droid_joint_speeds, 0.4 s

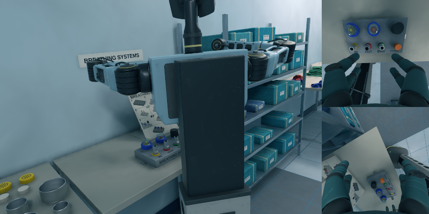R joints 103 61 -88 112 -80 99 45, 434 -243 295, 0 0 -100, -99 -13 0, 112, tips 19 -66 131, 19 66 131, -19 66 131, -19 -66 131. L joints 97 36 -92 135 -85 87 40, 295 69 222, 0 0 -100, 53 -85 0, 69, tips 18 43 131, 19 -42 131, -19 -43 131, -19 43 131. Torso joints 778. Base. Camera -741 212 525, 96 -10 -25, -12 -99 -9

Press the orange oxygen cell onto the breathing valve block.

done
